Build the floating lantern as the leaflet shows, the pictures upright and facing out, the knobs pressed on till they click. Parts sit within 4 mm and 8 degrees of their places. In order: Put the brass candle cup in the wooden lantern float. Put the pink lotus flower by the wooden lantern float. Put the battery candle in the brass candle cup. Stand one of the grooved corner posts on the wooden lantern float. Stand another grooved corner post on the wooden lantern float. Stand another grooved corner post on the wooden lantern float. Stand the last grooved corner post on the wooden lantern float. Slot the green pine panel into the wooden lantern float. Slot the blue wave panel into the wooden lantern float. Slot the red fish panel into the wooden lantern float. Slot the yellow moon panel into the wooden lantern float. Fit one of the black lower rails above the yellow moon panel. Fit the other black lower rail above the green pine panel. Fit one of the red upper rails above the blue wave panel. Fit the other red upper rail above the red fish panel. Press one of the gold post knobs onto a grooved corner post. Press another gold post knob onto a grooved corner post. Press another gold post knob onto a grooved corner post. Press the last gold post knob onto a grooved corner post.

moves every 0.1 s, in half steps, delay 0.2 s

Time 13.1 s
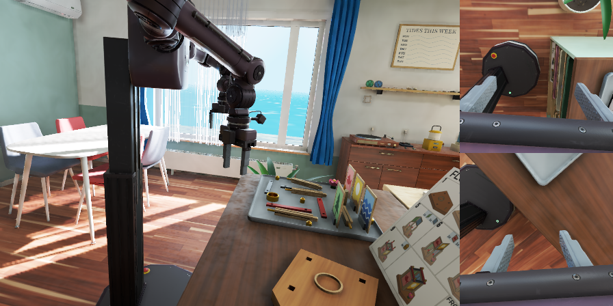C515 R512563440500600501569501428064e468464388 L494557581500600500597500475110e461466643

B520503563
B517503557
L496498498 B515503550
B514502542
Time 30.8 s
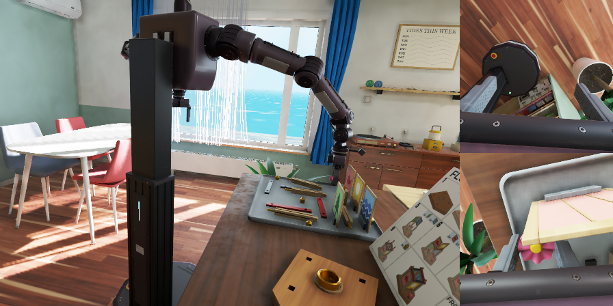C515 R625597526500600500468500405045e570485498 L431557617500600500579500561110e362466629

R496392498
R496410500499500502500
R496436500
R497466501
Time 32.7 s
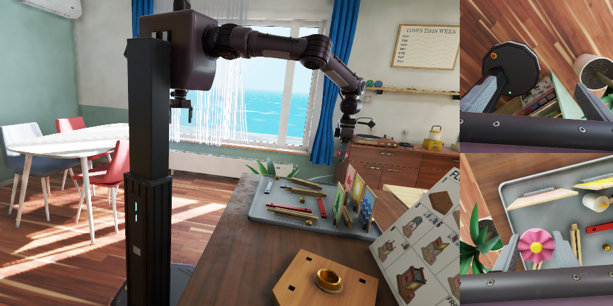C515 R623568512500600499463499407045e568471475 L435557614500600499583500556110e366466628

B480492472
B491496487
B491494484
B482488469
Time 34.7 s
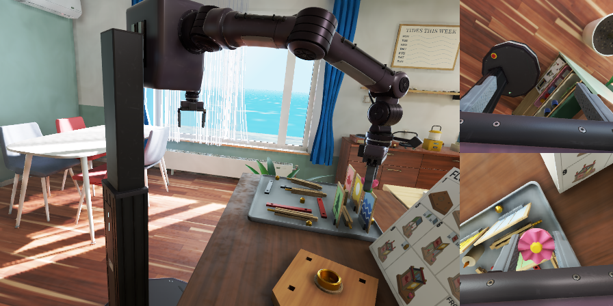C515 R608568433500600500440500420045e543471410 L455557581500600500595500532110e393466615

R436516412
R427520403
R424522404
R426522409
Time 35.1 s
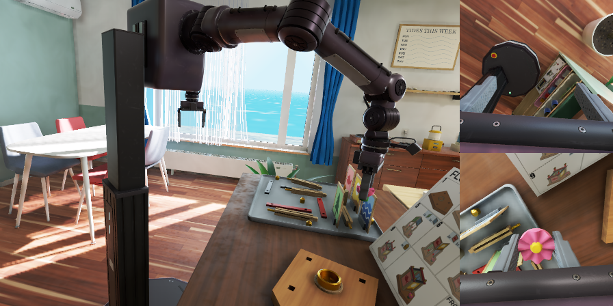C515 R598571418500600500440500420045e536467402 L455556581500600500595500532110e393466615

R427522407
R425522402
R423522401e460480476
R425522402
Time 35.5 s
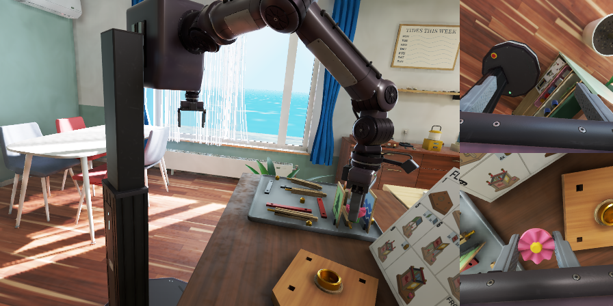C515 R582577397500600500440500420045e525460393 L455557581500600500595500532110e393466615

R425522402
R425522402
R427522403
R424522404498500499500e490508493
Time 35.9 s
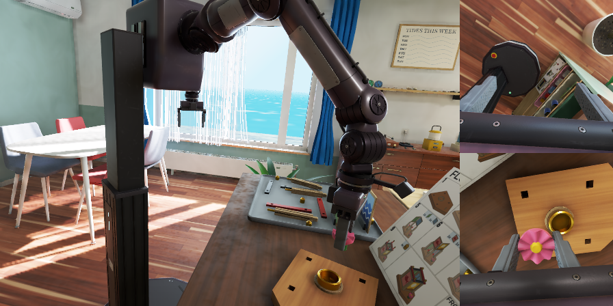C515 R566583375500600500440500420045e518456389 L455556581500600500595500532110e394466615

R426524405
R431522409
R451516436
R477510465498500499500e514514507
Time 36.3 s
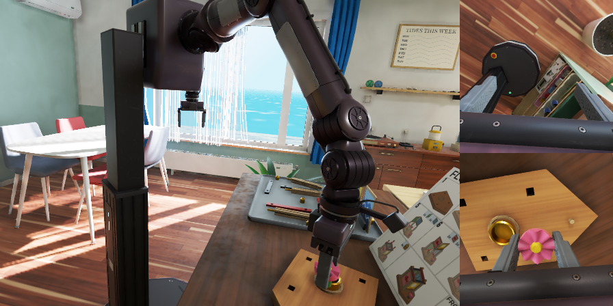C515 R550588353500600500440500420045e516457388 L455556581500600500595500532110e394466615

R488508479e542512524
R486508482e555522533
R481512489e548534530
R485510495e526530519
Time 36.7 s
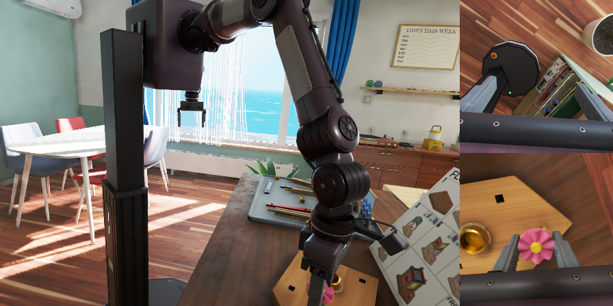C515 R545591345500600499440499420045e521460390 L455556581500600500595500532110e394466615

R492506498
R496502500
hold
R499498502
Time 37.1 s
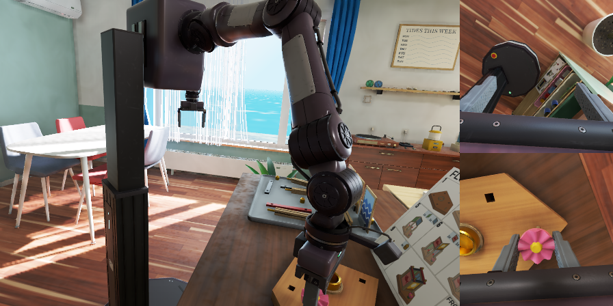C515 R543593344500600499440499420045e527466394 L455557581500600500595500532110e394466615

hold
hold
hold
hold
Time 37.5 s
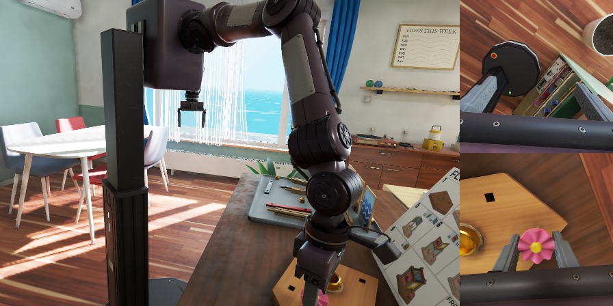C515 R543593344500600499439499420045e527466394 L455557581500600500595500532110e394466615

R496500498
hold
hold
hold
R498498499
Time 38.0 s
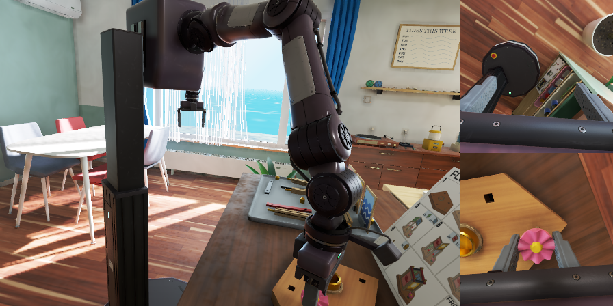C515 R543594344500600499439499420045e528467395 L455556581500600500595500532110e394466615

R500500496
R500504496
R499508497
R497510501
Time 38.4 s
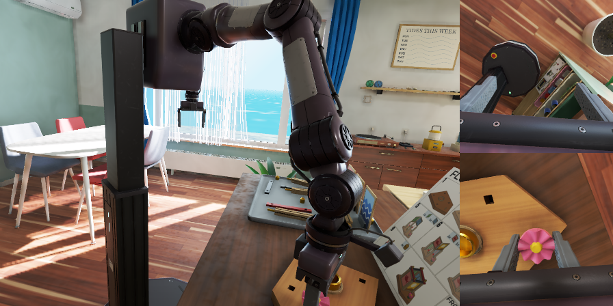C515 R543594343500600499439499420045e529468395 L455556581500600500595500532110e394466615

R497510501
R498508499
R497510501e499516502
R499512502e499516502
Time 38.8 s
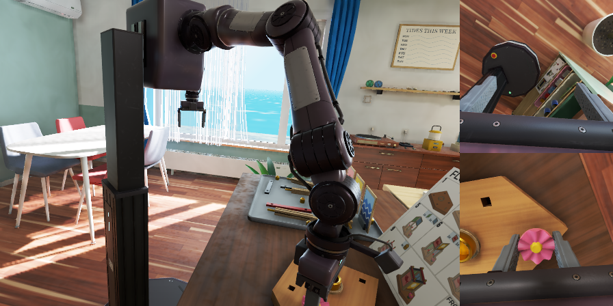C515 R543596343500600499440499420045e530472397 L455556581500600500595500532110e394466615

R497510501e500518500
R496508503503500499500e496514500
Re496508498
R497498501500500500500
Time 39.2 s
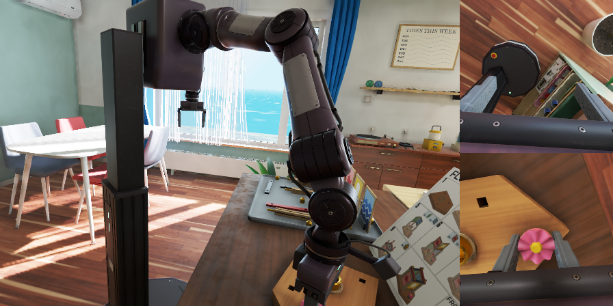C515 R543599343500600499439500420045e530476397 L455556581500600500595500532110e394466615

hold
hold
hold
hold
hold
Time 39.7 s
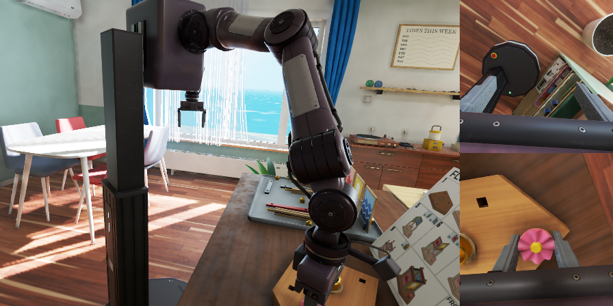C515 R543599343500600500440500420045e529476397 L455556581500600500595500532110e394466615

R498496499
R498496499500500500514
hold
hold
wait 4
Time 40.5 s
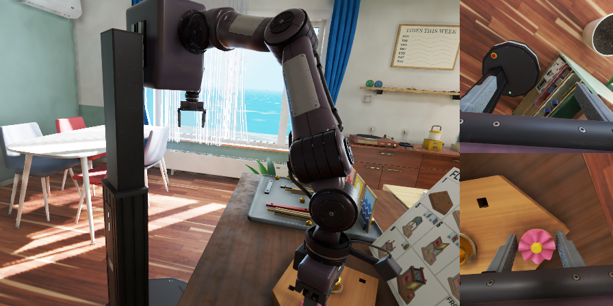C515 R543599343500600500440500420059e529476397 L455556581500600500595500532110e394466615

hold
hold
hold
R496498503
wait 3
R498470499
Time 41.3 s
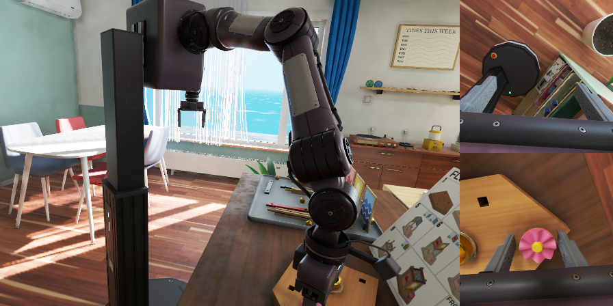C515 R543599343500600500440500420059e529476397 L455556581500600500595500532110e394466615

R501444503498500499492
R515440529500498500500e480400482 Le504500502
R531446564502496501500
R549454583500494500500
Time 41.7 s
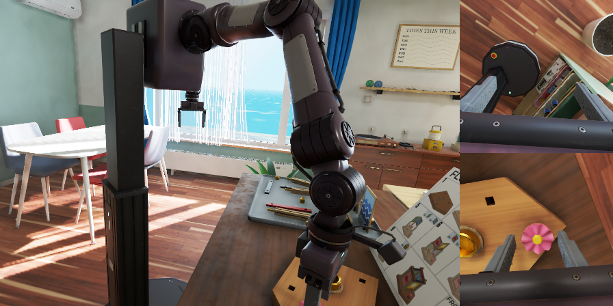C515 R545590345500600500440500420056e527461394 L455556581500600500595500532110e394466615

R561468600500494500500
R564476606500492500500
R564478606502492501500
R563478605502494501500
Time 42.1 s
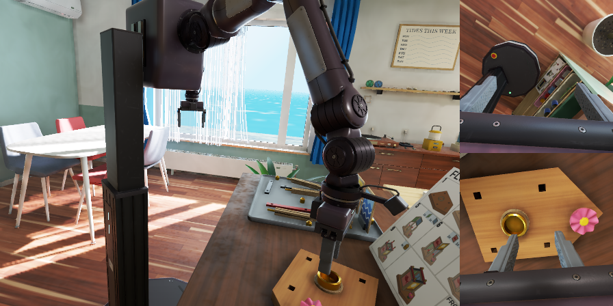C515 R556582363501600499443500418051e524449394 L455557581500600500595500532110e394466615

R563478605500492500500
R562478607500492500500
R562478607500492500500
R563476608500492500500
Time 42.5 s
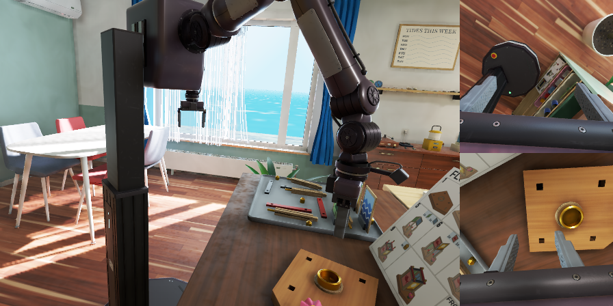C515 R570578387500600500449500414051e525446395 L455556581500600500595500532110e394466615

R563478608500492500500
R564480606500492500500
R564484606500492500500
R562488607500494500500
